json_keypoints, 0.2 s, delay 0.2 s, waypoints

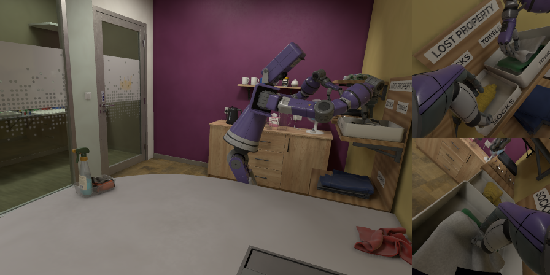R 591 -164 430, 11 -9 -99, 20 98 -7, 2, tips 25 41 123, 20 61 126, 4 55 124, -13 52 122. L 499 118 513, 15 -10 -98, -82 54 -18, 47, tips 15 -16 124, 21 -78 125, 4 -78 125, -12 -78 121. Base. Camera -28 -1705 617, -18 96 -22, 98 19 4
{"right": {"points": [578.5, -152.5, 548.6, 589.1, -174.2, 430.5, 593.4, -152.9, 429.0], "thumb": [24.6, 41.4, 123.1], "index": [19.7, 61.2, 126.2], "middle": [4.1, 55.2, 123.9], "ring": [-12.6, 52.3, 121.6]}, "left": {"points": [480.8, 130.2, 631.1, 471.5, 136.1, 507.0, 526.7, 100.0, 519.2], "thumb": [15.0, -15.9, 124.3], "index": [20.8, -77.9, 125.0], "middle": [3.9, -78.0, 125.1], "ring": [-12.5, -78.3, 121.5]}, "base": [0.0, 0.0, 0.000]}

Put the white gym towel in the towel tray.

{"right": {"points": [579.3, -146.7, 540.9, 588.9, -173.4, 423.2, 595.3, -142.0, 421.0], "thumb": [13.3, 31.9, 124.3], "index": [21.2, 60.6, 125.2], "middle": [4.0, 61.7, 125.1], "ring": [-12.6, 61.0, 121.5]}, "left": {"points": [480.8, 129.0, 631.8, 471.3, 136.2, 507.8, 526.5, 99.9, 519.6], "thumb": [15.1, -16.7, 124.3], "index": [20.8, -78.1, 125.0], "middle": [3.9, -78.1, 125.1], "ring": [-12.5, -78.9, 121.4]}, "base": [-0.2, 0.3, 0.000]}
